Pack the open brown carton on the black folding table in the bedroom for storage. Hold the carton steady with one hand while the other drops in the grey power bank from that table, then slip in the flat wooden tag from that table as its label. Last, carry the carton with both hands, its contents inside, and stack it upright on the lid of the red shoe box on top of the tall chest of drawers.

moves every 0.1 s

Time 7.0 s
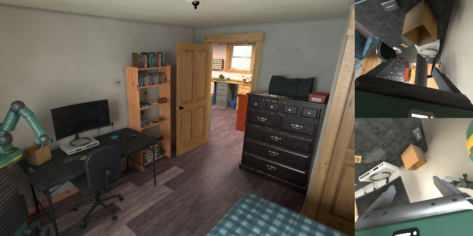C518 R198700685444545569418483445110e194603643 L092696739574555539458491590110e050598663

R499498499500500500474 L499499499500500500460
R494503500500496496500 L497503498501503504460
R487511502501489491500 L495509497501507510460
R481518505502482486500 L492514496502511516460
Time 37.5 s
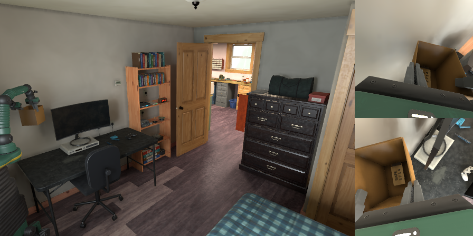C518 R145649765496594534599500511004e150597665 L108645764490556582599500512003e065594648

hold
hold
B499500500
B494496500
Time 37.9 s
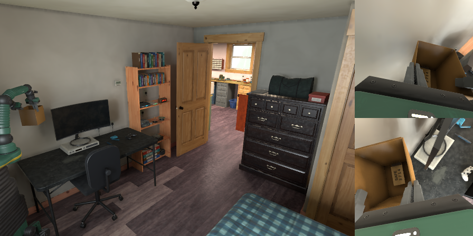C518 R145649765496594533599501512004e150597665 L108645764490556582599500512003e065594648

L499497498 B484489500
B472480500
B463474500
B456469500
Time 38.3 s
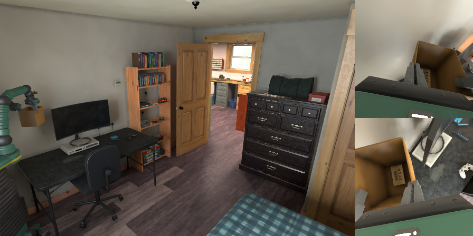C518 R151649755496594533599500511004e158597654 L114645754490557582599500512003e073594637

B452467500
B451466500
B453468499
B459472499
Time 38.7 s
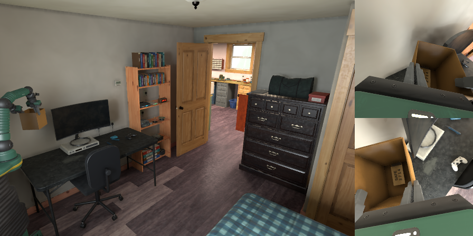C518 R169649733495594534599501511004e173597633 L132644732490556582599500512003e089594617

B467478500
R495499501 B476484500
B488492500
B497496499
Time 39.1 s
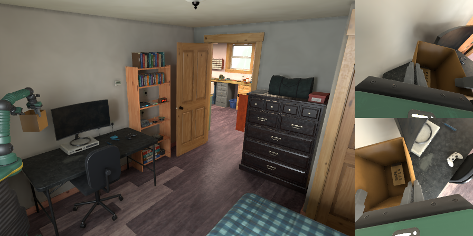C518 R177649722495594534599501511004e181597623 L141644721490556582599501512003e096594606

B500493497
L496499502 B500484493
B499475490
B498468487
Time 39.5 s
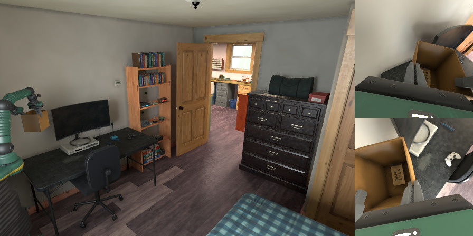C518 R182649723497594533600500509004e188597622 L145645723492557582600499510003e103594607

B498461484
B497454481
B496449478
B496445476
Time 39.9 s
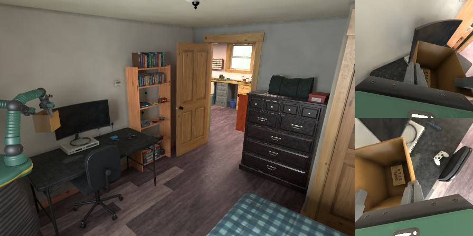C518 R213649719498594534600500504004e210597618 L176645720497556583600500504003e125594609

B496441474
B495437473
B495433472
B495431470
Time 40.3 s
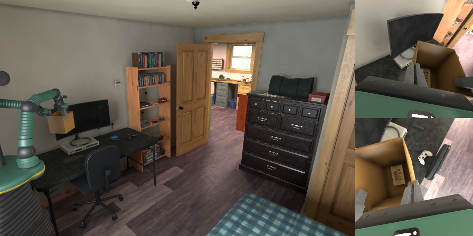C518 R251649710501594534600500495004e241597610 L214645715504556583600500496003e155594608

B495430470
B495430470
B495431470
B494433471
